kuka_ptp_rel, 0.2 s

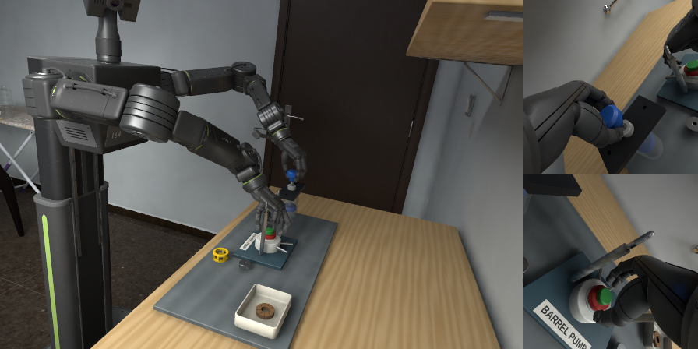R joints 94 13 -118 90 52 -62 85, 572 -5 72, 2 -14 -99, 99 13 0, 47, tips 12 10 104, 20 69 105, 5 69 105, -8 34 52, -18 33 48. L joints 110 52 -123 110 56 -37 58, 571 185 163, 12 -4 -99, -93 34 -13, 18, tips 11 -22 104, 20 -55 105, 5 -51 104, -8 -36 47, -18 -35 42. Torso joints 759. Base. Camera 803 -817 503, -30 90 -32, 93 34 10

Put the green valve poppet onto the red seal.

R: GRIP(46.4)
R: SET_ring({ring_x 0.0, ring_y -0.1, ring_z 1.0})
R: SET_little({little_x 0.1, little_y 0.3, little_z 1.4})
L: GRIP(2.8)
L: SET_thumb({thumb_x 1.4, thumb_y 0.1, thumb_z 0.1})
